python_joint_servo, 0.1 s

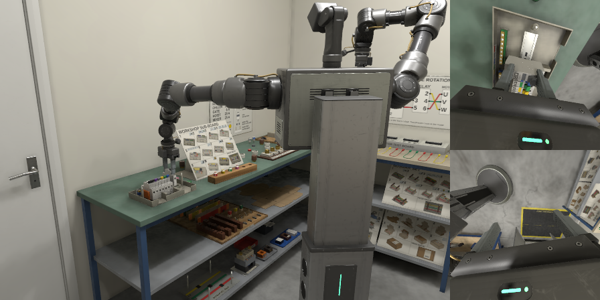R joints -29 147 61 115 -78 48 99, 419 -259 531, 0 0 -100, 90 -44 0, 110. L joints 89 62 -122 65 -59 13 -127, 473 638 107, 0 0 -100, -67 -74 0, 44. Torso joints 896. Base. Camera -1152 408 635, 97 -3 -25, -3 -100 -1
right.servo_j([-0.512, 2.561, 1.060, 2.005, -1.355, 0.831, 1.737])
right.gripper.move(0.110)
left.servo_j([1.551, 1.090, -2.134, 1.126, -1.036, 0.233, -2.209])
left.gripper.move(0.044)
torso.move(0.896)
base.move(0.000, 0.000, 0.000)

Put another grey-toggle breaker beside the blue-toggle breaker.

left.servo_j([1.509, 1.079, -2.131, 1.105, -0.998, 0.236, -2.206])
left.gripper.move(0.034)
